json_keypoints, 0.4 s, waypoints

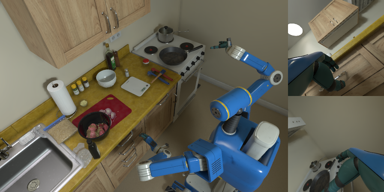R 397 -471 712, 93 -5 -37, -12 -98 -15, 96, tips 15 -12 123, 21 106 124, 4 106 125. L 550 207 187, 87 -5 -48, -49 -9 -87, 41, tips 15 -19 124, 21 -75 126, 4 -75 125. Base. Camera 0 738 1513, 46 -49 -74, -77 -64 -6
{"right": {"points": [285.6, -464.6, 756.8, 403.6, -414.1, 720.8, 390.0, -528.1, 703.7], "thumb": [15.0, -12.0, 123.1], "index": [21.2, 105.6, 124.3], "middle": [4.0, 106.3, 125.3]}, "left": {"points": [445.6, 212.0, 245.4, 535.5, 203.9, 160.6, 565.2, 209.2, 213.7], "thumb": [15.1, -19.0, 124.4], "index": [20.8, -75.1, 125.7], "middle": [4.3, -75.1, 124.9]}, "base": [0.0, 0.0, 0.000]}

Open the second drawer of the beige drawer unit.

{"right": {"points": [285.4, -464.2, 756.9, 403.4, -413.8, 720.9, 389.9, -527.7, 703.9]}, "left": {"points": [442.7, 294.1, 126.5, 536.6, 294.9, 45.5, 564.1, 295.4, 101.4], "thumb": [14.6, -18.7, 124.9], "index": [20.8, -75.4, 125.7], "middle": [4.3, -75.2, 124.9]}}
